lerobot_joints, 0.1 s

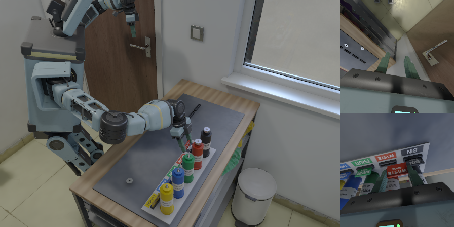R joints 98 60 -98 94 -113 74 -97, 531 -426 92, 24 -22 -95, 69 72 1, 53. L joints 124 56 -81 113 107 -105 51, 404 267 358, 8 -1 -100, 17 99 0, 39. Torso joints 491. Base. Camera 242 -1277 1025, 18 75 -64, 97 -24 0
{"right_j1.pos": 97.9, "right_j2.pos": 59.8, "right_j3.pos": -97.9, "right_j4.pos": 93.5, "right_j5.pos": -113.1, "right_j6.pos": 73.7, "right_j7.pos": -97.1, "right_grip.pos": 48, "left_j1.pos": 123.6, "left_j2.pos": 55.7, "left_j3.pos": -81.0, "left_j4.pos": 113.0, "left_j5.pos": 106.9, "left_j6.pos": -105.3, "left_j7.pos": 50.6, "left_grip.pos": 35, "t1.pos": 491.2, "forward.pos": 0.0, "left.pos": 0.0, "turn_left.pos": 0.0}

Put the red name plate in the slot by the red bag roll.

{"right_j1.pos": 97.0, "right_j2.pos": 62.8, "right_j3.pos": -98.0, "right_j4.pos": 93.2, "right_j5.pos": -113.6, "right_j6.pos": 72.3, "right_j7.pos": -98.9, "right_grip.pos": 45, "left_j1.pos": 123.5, "left_j2.pos": 55.7, "left_j3.pos": -81.1, "left_j4.pos": 112.9, "left_j5.pos": 106.8, "left_j6.pos": -105.3, "left_j7.pos": 50.4, "left_grip.pos": 35, "t1.pos": 491.2, "forward.pos": 0.0, "left.pos": 0.0, "turn_left.pos": 0.0}
